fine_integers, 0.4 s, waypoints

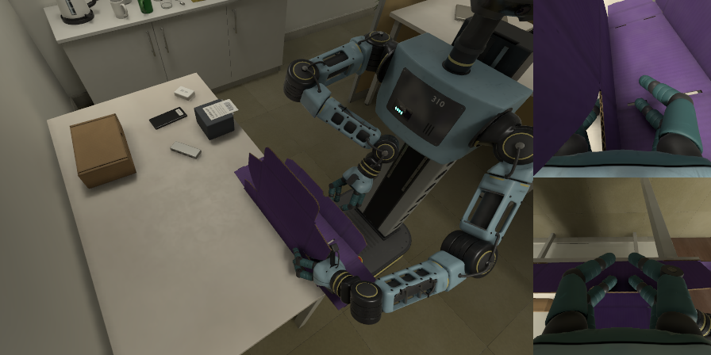R 365 30 849, 51 -1 -86, 1 100 -1, 16, tips 19 -16 131, 19 16 131, -19 17 131, -19 -16 131. L 545 104 834, 2 -85 -53, -97 11 -21, 42, tips 19 30 131, 19 -29 131, -19 -30 131, -19 27 131. Base. Camera 826 298 1618, -34 -49 -80, -84 54 3
36484,3050,84852,80,26114,-107,1565,1859,-1604,13088,1857,1580,13094,-1857,1734,13118,-1857,-1587,13088,54492,10436,83405,14538,-18173,10282,4195,1857,2959,13104,1857,-2856,13080,-1857,-3003,13118,-1857,2697,13097,0,0,0

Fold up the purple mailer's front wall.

41849,2478,84860,227,26804,-65,1615,1859,-1590,13134,1857,1591,13077,-1857,1635,13130,-1857,-1608,13102,54499,10364,82145,14533,-18244,10325,2711,1857,2978,13107,1857,-2172,12902,-1857,-2970,13115,-1857,4906,13202,3,-1,1
